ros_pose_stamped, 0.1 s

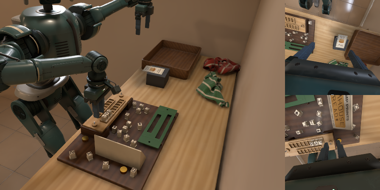R 388 -208 156, 0 0 -100, 4 -100 0, 26. L 356 278 334, 0 0 -100, 0 100 0, 110. Base. Camera 781 -811 715, -29 78 -55, 92 38 6
right_pose: {position: {x: 0.3881, y: -0.2076, z: 0.1564}, orientation: {x: 1.000, y: 0.018, z: 0.001, w: 0.001}}
right_gripper: {position: 0.0257}
left_pose: {position: {x: 0.3558, y: 0.2779, z: 0.3344}, orientation: {x: 0.000, y: -1.000, z: 0.000, w: 0.000}}
left_gripper: {position: 0.1100}
base: {forward: 0.0000, left: 0.0000, turn_left: 0.000}

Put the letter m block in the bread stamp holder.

right_pose: {position: {x: 0.3918, y: -0.2262, z: 0.1564}, orientation: {x: 0.984, y: -0.177, z: 0.000, w: 0.002}}
left_pose: {position: {x: 0.3556, y: 0.2779, z: 0.3345}, orientation: {x: 0.000, y: -1.000, z: 0.000, w: 0.000}}
